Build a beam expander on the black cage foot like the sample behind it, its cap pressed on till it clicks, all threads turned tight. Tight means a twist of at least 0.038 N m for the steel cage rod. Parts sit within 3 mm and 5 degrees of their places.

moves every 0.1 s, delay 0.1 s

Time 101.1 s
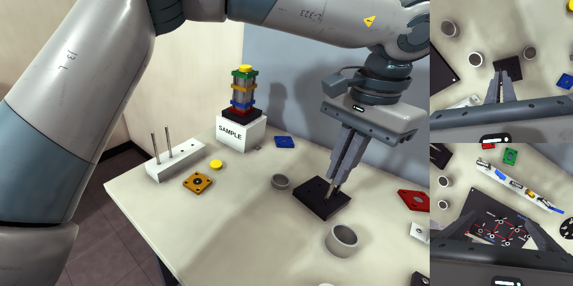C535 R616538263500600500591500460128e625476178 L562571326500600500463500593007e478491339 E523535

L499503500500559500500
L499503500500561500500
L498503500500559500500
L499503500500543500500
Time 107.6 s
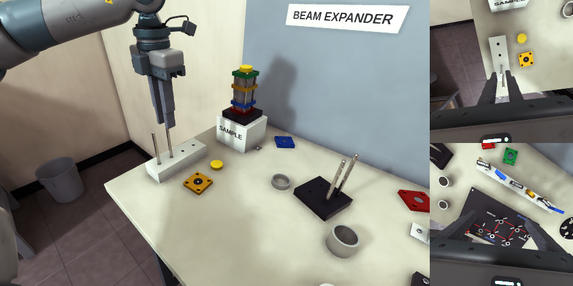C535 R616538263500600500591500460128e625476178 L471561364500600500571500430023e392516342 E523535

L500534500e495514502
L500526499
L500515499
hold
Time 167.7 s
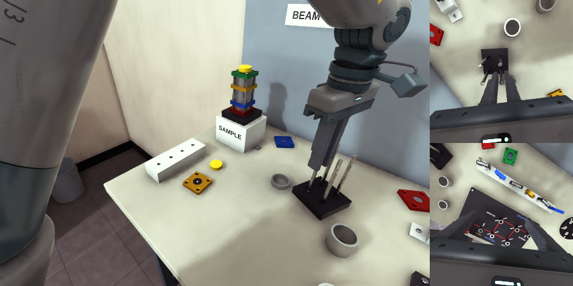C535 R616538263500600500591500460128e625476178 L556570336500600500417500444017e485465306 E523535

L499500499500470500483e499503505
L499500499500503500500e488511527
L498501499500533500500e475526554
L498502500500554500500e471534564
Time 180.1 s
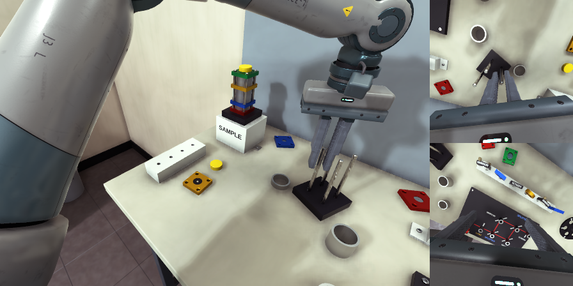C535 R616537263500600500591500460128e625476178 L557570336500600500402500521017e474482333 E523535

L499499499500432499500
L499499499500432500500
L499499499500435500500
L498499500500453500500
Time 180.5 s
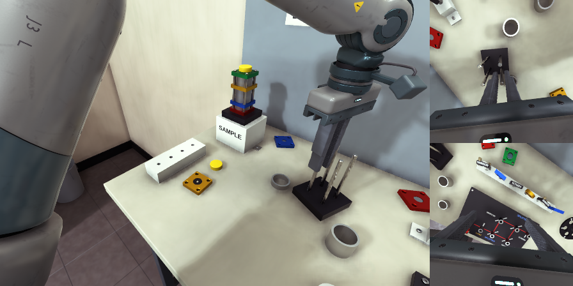C535 R616538263500600500591500460128e625476178 L557571335500600500416500446017e477474324 E523535

L498499500500478500483
L498500500500513500500
L498501500500543500500
L499501500500562500500
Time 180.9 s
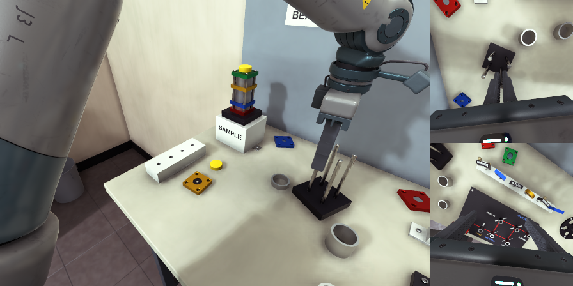C535 R616538263500600500591500460128e625476178 L557570336500600500439500421007e479471319 E523535

L499502500500570500500
L499502500500573500500e490526532
L499502500500574499500
L499502500500574499500
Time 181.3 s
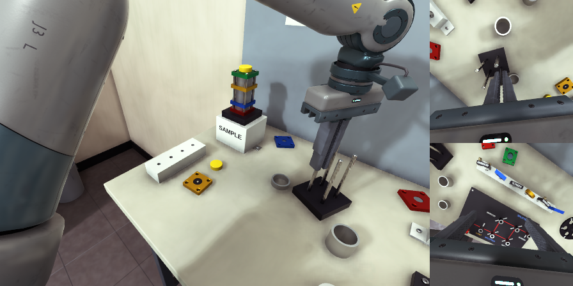C535 R616538263500600500591500460128e625476178 L557571336500600500402500481007e475478329 E523535

L499502500500574499500
L499502500500574499500e495529525
L499502500500574500500
L499502500500574500500
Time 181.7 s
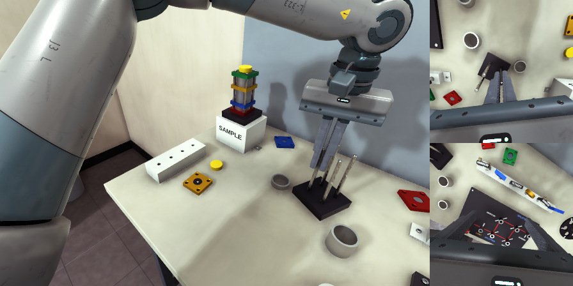C535 R616538263500600500591500460128e625476178 L557571336500600500420500560007e473487338 E523535

L500502500500574499500
L500502499500574499500
L500502499500574500500e500527517
L499502499500574500500
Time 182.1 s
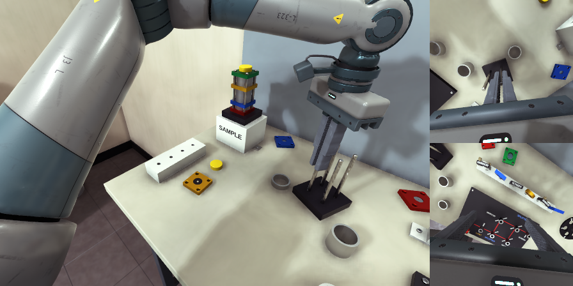C535 R616537263500600500591500460128e625476178 L557570336500600500490500599007e472495344 E523535

L499502499500574500500
L499502499500574500500e502526514
L499502499500574500500
L499502499500574500500
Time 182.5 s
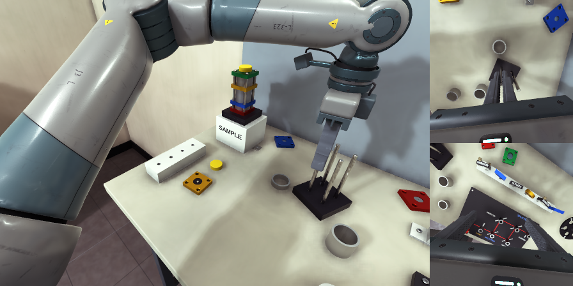C535 R616538263500600500591500460128e625476178 L557571336500600500566500575007e473503349 E523535

L499502499500574500500e503524510
L499502499500574500500
L499502499500574500500
L499502499500574500500
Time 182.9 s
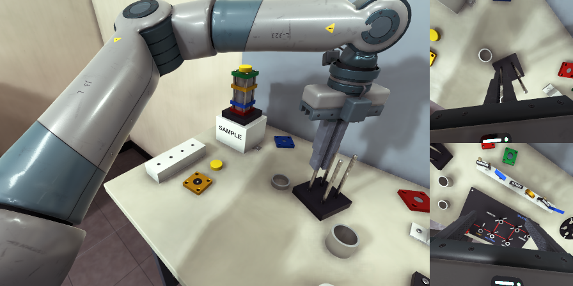C535 R616538263500600500591500460128e625476178 L557571336500600500600500502007e473510352 E523535

L499502499500570500500e504520507
L499502499500551499500
L499502499500529499500
hold
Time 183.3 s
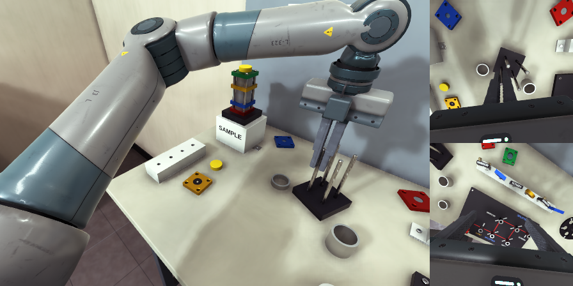C535 R616538263500600500591500460128e625476178 L557571336500600500574500432007e475516354 E523535

hold
hold
hold
L499501499500483500510
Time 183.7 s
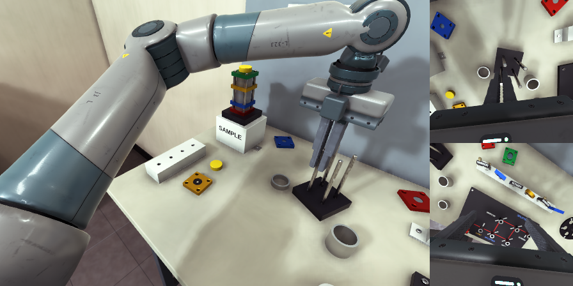C535 R616538263500600500591500460128e625476178 L557571336500600500567500425007e475517354 E523535

L499501499500464500500
L499500500500449499500
L498497500500443499500e496484495
L498497499500442499500
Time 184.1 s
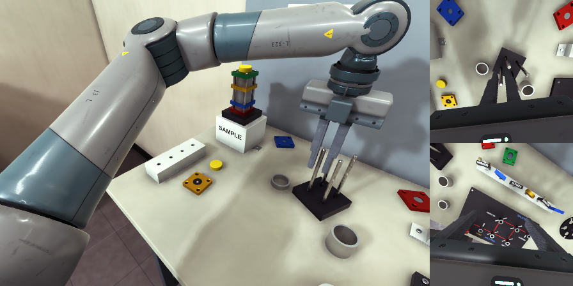C535 R616538263500600500591500460128e625476178 L557571335500600500586500449017e475515353 E523535

L498497499500441500500
L499498499500441500500
L499499500500444500500e498484493
L499499500500460499500
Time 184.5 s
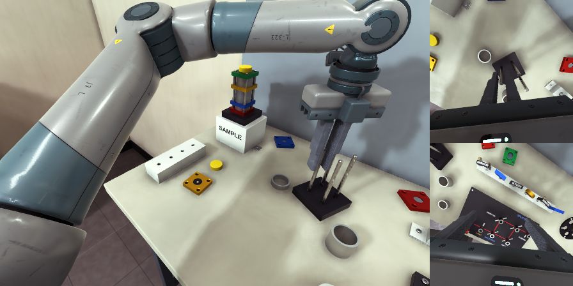C535 R616538263500600500591500460128e625476178 L557571335500600500599500513017e473510352 E523535

L499499500500478499500
hold
hold
hold
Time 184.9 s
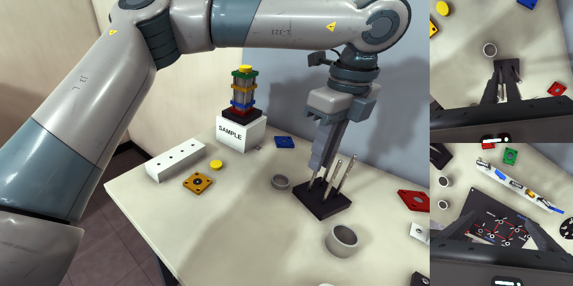C535 R616538263500600500591500460128e625476178 L557571336500600500589500546017e473506350 E523535

L498499499500500500483
hold
hold
hold
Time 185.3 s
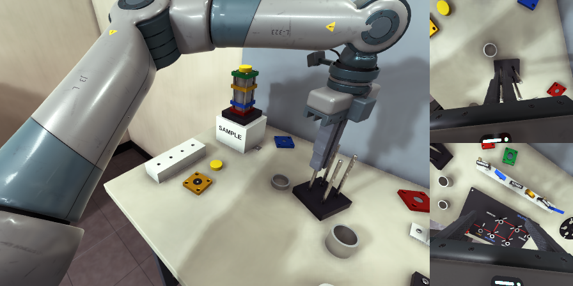C535 R616538263500600500591500460128e625476178 L557571336500600500588500547007e473506350 E523535

L499499499500503500500
L499500499500517500500
L499501499500533500500
L499502499500546500500
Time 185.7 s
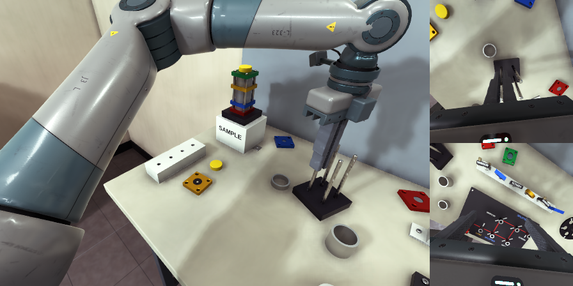C535 R616538263500600500591500460128e625476178 L557571336500600500592500538007e473507350 E523535

L499503500500551500500
L499503500500553500500e502517506
L499503500500551500500
L499503500500537500500
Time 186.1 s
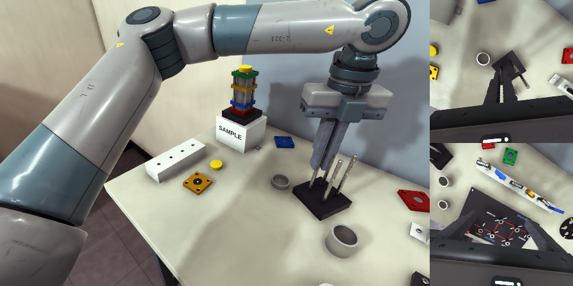C535 R616538263500600500591500460128e625476178 L557571336500600500599500484008e474512353 E523535

L499503500500521500500
hold
hold
hold
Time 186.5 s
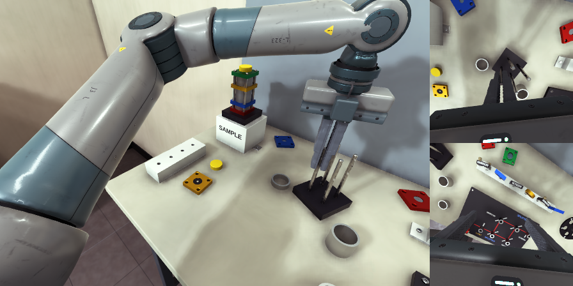C535 R616537263500600500591500460128e625476178 L557571336500600500592500460007e474514353 E523535

hold
L499503500500523499500
L499503499500545499500
L499503500500563500500e503518506
L499503499501569500500
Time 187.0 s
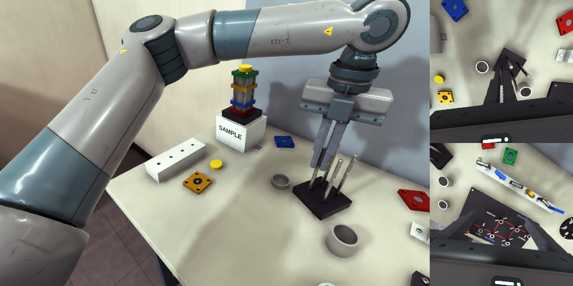C535 R616537263500600500591500460128e625476178 L557571336500600500582500442007e474516354 E523535

L499503500501572500500
L498503499500569500500
L498503499500550500500
L498503499500528500500
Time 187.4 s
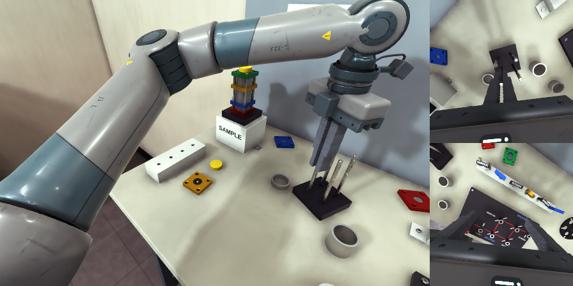C535 R616538263500600500591500460128e625476178 L557571336500600500527500404008e476521355 E523535

hold
L499502500
hold
hold
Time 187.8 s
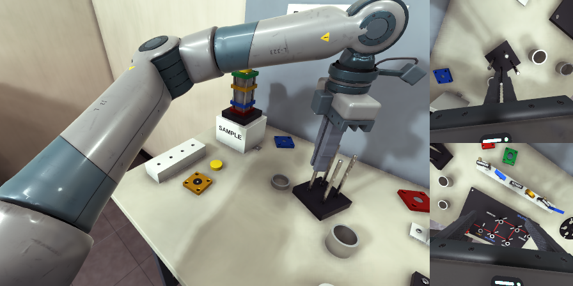C535 R616538263500600500591500460128e625476178 L557571336500600500494500400007e476523356 E523535

hold
L499501499500477500510e499493498
L499501499500454500500
L499500499500436500500
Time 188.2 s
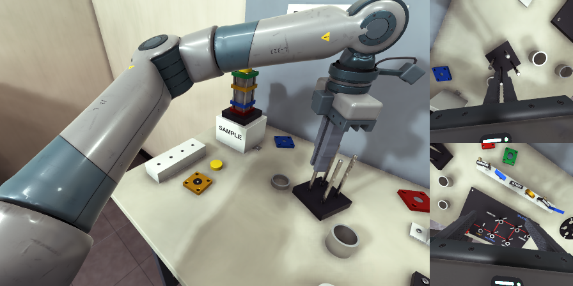C535 R616538263500600500591500460128e625476178 L557571336500600500505500400017e476523356 E523535

L498496499500430500500
L498496500500428499500e496481495
L498497500500427499500e496480494
L499499500500427499500
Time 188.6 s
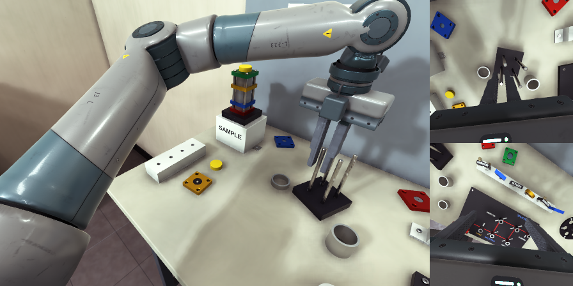C535 R616538263500600500591500460128e625476178 L556571335500600500574500433017e475517354 E523535

L499499499499427500500
L499499499499427500500e497482493
L499498499499427499500
L499499500500427499500
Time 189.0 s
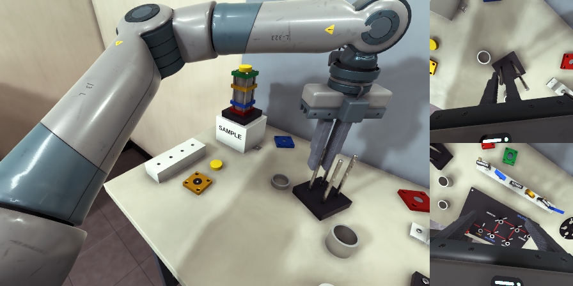C535 R616538263500600500591500460128e625476178 L557571335500600500600500510017e474511352 E523535

L499499500500427499500e498478490
L499499500500427500500
L498499499499427500500
L498499499500427500500e500477487
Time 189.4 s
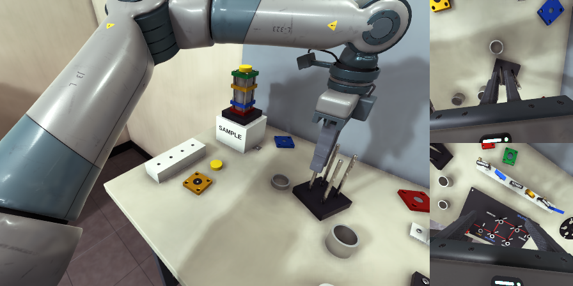C535 R616538263500600500591500460128e625476178 L557571336500600500560500580017e472504349 E523535

L499499499500431499500
L499499499500450499500
hold
hold
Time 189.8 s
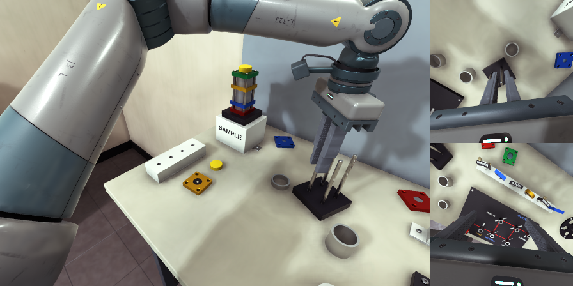C535 R616538263500600500591500460128e625476178 L557571335500600500498500600017e472497345 E523535

L498500500500497500500
hold
L499499500500500500483
hold
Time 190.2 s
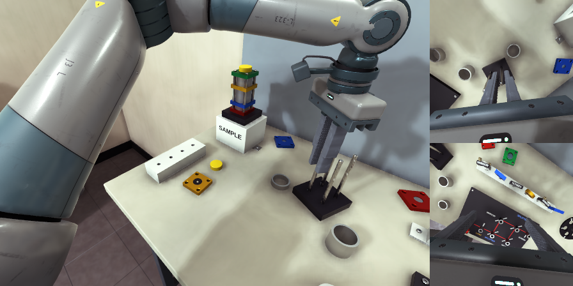C535 R616538263500600500591500460128e625476178 L556571335500600500489500599015e472496345 E523535

hold
hold
L499499499500504500500
L499500499500523500500
L499501499500545500500e502516509
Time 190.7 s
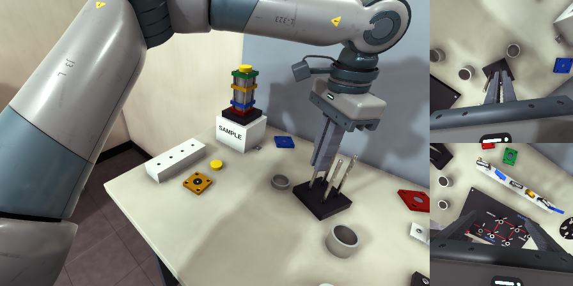C535 R616538263500600500591500460128e625476178 L557571336500600500490500600007e472496345 E523535

L498502499500562500500
L499502499500570500500
L498503499500573500500e503525513
L499503499501574500500
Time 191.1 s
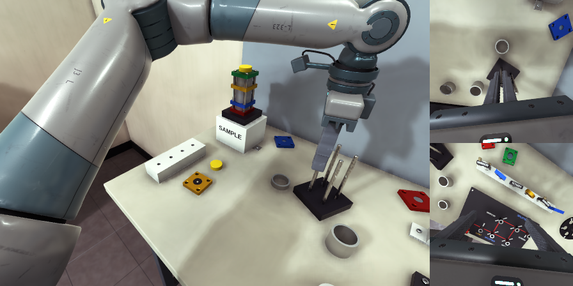C535 R616538263500600500591500460128e625476178 L557571336500600500546500589008e472502348 E523535

L498503499501574500500
L498503499501574500500
L498503499501574500500e504523509
L498503499501570500500
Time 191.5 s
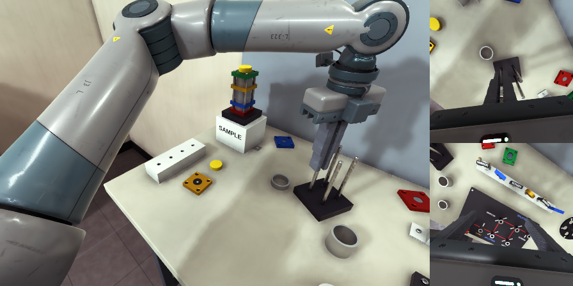C535 R616538263500600500591500460128e625476178 L557571336500600500599500516008e473509352 E523535

L498503500501551500500
L498503500500529500500
hold
hold
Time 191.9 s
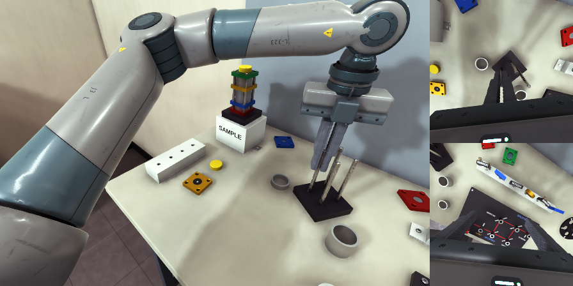C535 R616538263500600500591500460128e625476178 L557571336500600500593500463007e474514353 E523535

hold
hold
L498503500500500500513
hold
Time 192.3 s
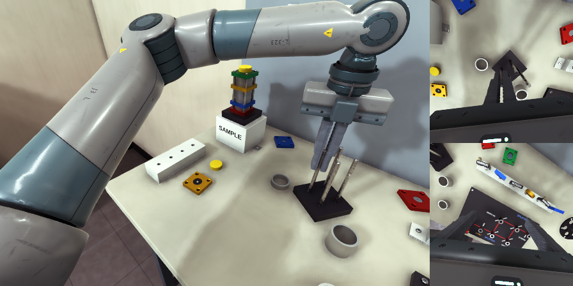C535 R616538263500600500591500460128e625476178 L557571336500600500592500461012e474514353 E523535

hold
hold
L498491499
L498479499
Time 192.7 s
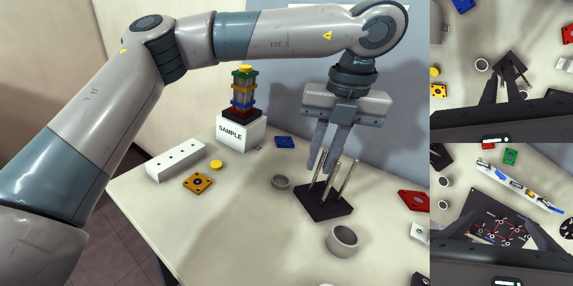C535 R616538263500600500591500460128e625476178 L557572335500600500592500462020e474515353 E523535

L498462500
L499447499
L499442499
L499449499e503470484
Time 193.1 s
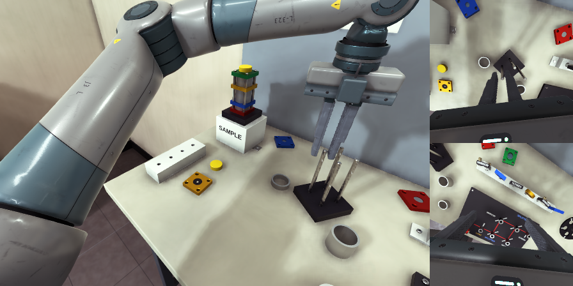C535 R616538262500600500591500460128e625476178 L556563336500600500592500462020e474510351 E523535

L498463499e501474486
Le500482490
hold
hold
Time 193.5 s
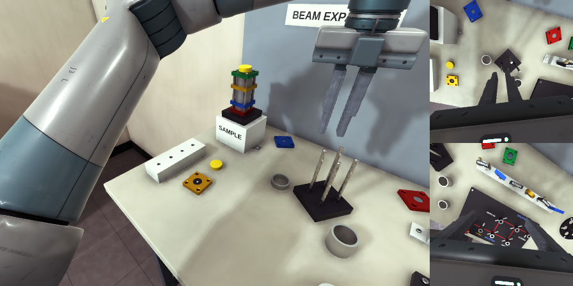C535 R616538263500600500591500460128e625476178 L556548336500600500592500461020e474501347 E523535

hold
L499499499 B500499499
B499493491
B496482477
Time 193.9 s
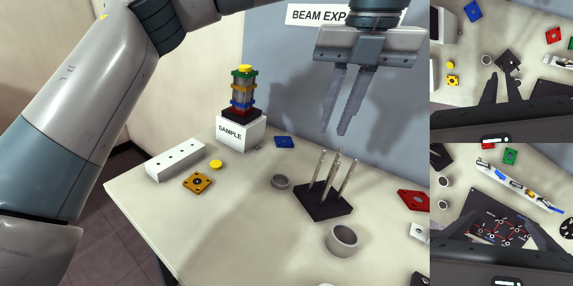C535 R616537263500600500591500460128e625476178 L557548335500600500592500462020e474500346 E523535

B492469461
B489459447
B487451437
B485447432
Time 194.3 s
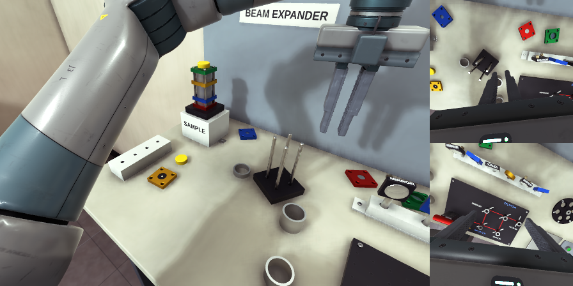C535 R616537262500600500591500460128e624476182 L557548335500600499592500461020e469500347 E523535

B485446431
B486449434
B488455441
B490464453
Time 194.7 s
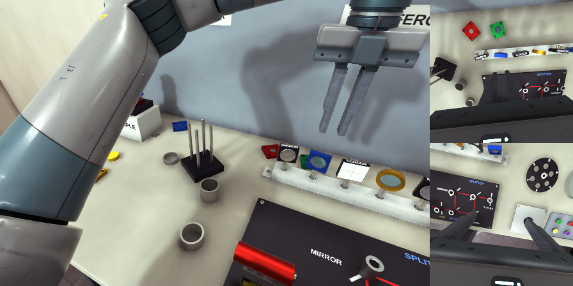C535 R616538262499600500591501460128e623476182 L556548335499600500592500461020e469500348 E523535

B493475467
B497488483
hold
hold
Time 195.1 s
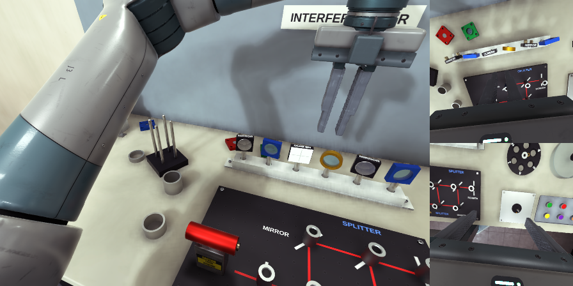C535 R615538263499600500591501460128e623476180 L556548336499600500592501462020e473500348 E523535

hold
hold
L502498496501501500500
hold
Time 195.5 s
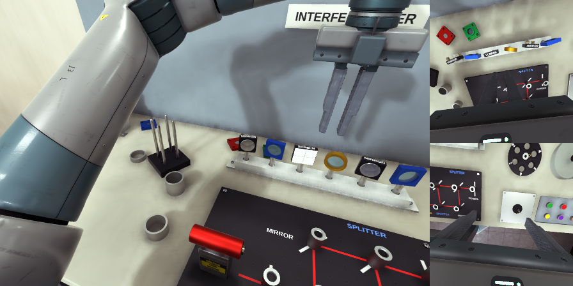C535 R616537262500600500591500460128e625476178 L557548335500600500592500462020e475500346 E523535

hold
hold
hold
hold
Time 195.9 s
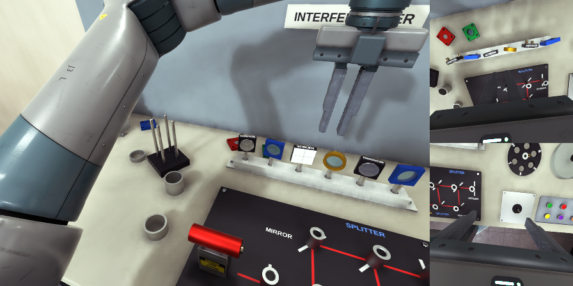C535 R616537263500600500591500460128e625476178 L557548335500600500592500461020e474500346 E523535

L492499509500496500540
L483499522500492500540
L472499538500487500540
L465499548500484500540
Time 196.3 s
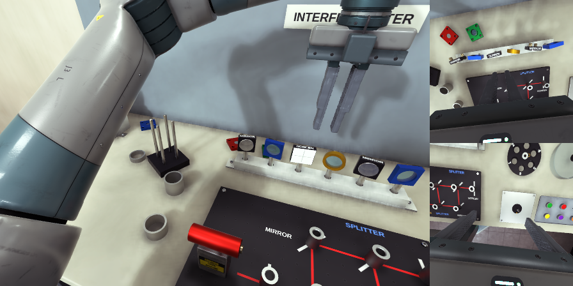C535 R616538263500600500591500460128e625476178 L554548340500600500594500466020e472500347 E523535

L460499554500482500540
L459499556500481500540e464504508
L458500557500480500500e464495502
L458499557500480500500e467494500
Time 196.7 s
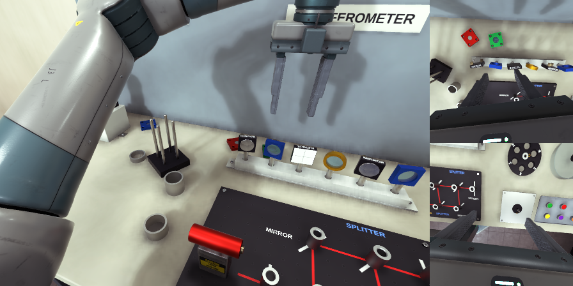C535 R616538263500600500591500460128e625476178 L542548357500600500599500485068e461503351 E523535

L458499557501480500500e471498501
L459501557501480500500
L461507554501479500500
L464516549501479500500
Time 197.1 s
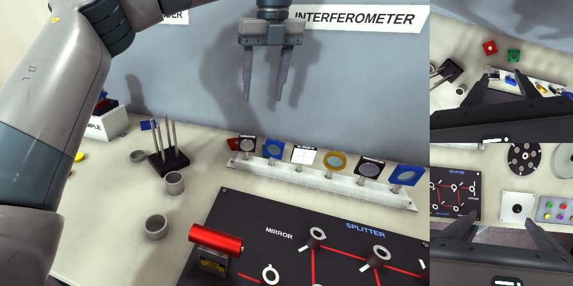C535 R616538262500600500591500460128e625476178 L531548374500600500600500505068e451502351 E523535

L471529539500485500500
L479541528
L488550515
L494555507501499500500e488525510
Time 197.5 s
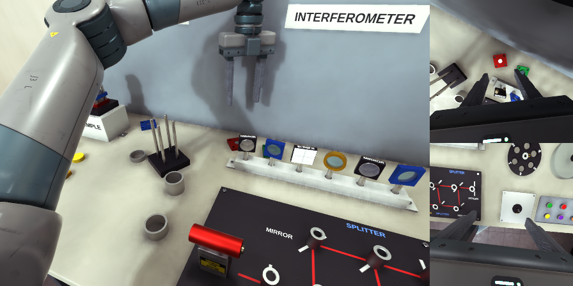C535 R616538262500600500591500460128e625476178 L521558389500600499597500524068e445508354 E523535

L498556501
L498556500
L499549499
L499539499
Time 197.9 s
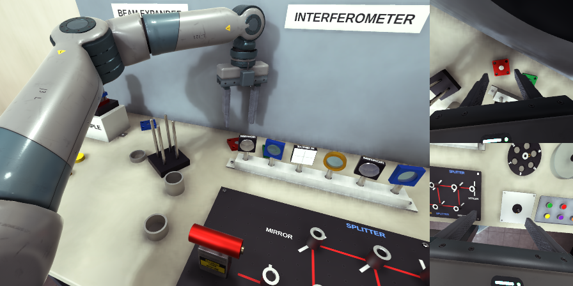C535 R616538262500600500591500460128e625476178 L520575390500600500597500525068e441516358 E523535

L499524499
L499511499
hold
hold
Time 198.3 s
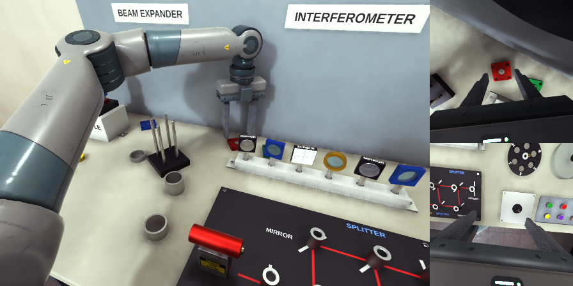C535 R616538262500600500591500460128e625476178 L520585390500600500597500525068e440521359 E523535

hold
hold
hold
L500499500
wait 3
L499510499
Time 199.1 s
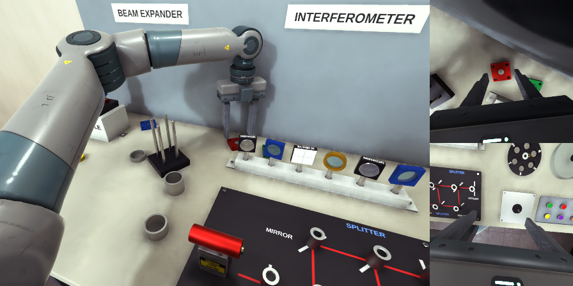C535 R616538262500600500591500460128e625476178 L520585390500600500597500525068e440521359 E523535

L498519498
L498525498
L499522499
L499515499
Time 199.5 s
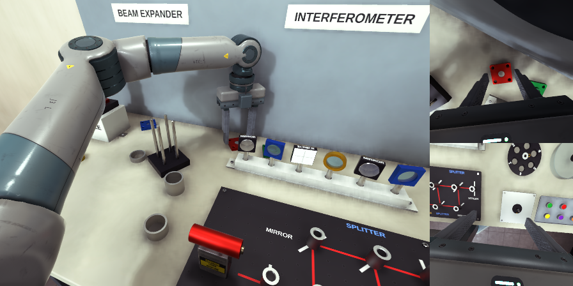C535 R616538262500600500591500460128e625476178 L520591390500600500597500525068e440524360 E523535

hold
hold
L499499499500500500481
hold
